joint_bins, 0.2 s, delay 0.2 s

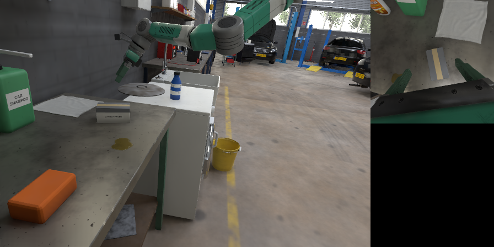R joints -55 56 84 84 -31 -71 126, 631 140 1084, 48 21 -85, 39 -92 0, 110. Torso joints 410. Base. Camera 216 1062 1298, 11 -92 -38, -98 -16 9

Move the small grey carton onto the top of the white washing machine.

128 128 128 128 128 128 128 255 113 128 128 128
